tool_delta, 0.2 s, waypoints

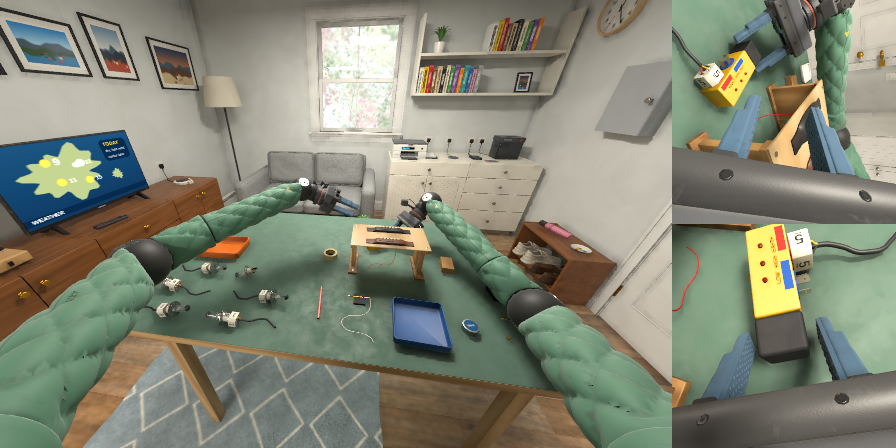R 244 515 805, -70 68 -21, -30 0 96, 58. L 63 374 781, 92 40 -3, 33 -80 -50, 43. Camera 547, 0 49 87, 100 0 0

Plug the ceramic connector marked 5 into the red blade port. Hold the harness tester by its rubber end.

R505500458 L500500500
